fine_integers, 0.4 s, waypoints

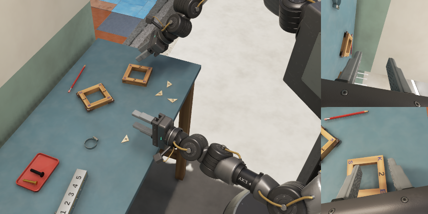R 429 -643 93, 60 -37 -71, -52 -85 0, 48. L 573 -293 125, 58 -81 -1, 0 -1 100, 46. Camera 814 457 1014, -27 -63 -73, -92 39 1
42931,-64294,9331,26256,-7368,10863,4849,57339,-29297,12508,15212,4859,4865,4602

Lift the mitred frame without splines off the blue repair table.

40413,-64788,9614,25569,-8375,10801,4849,57398,-29282,12432,15192,4854,4901,4602
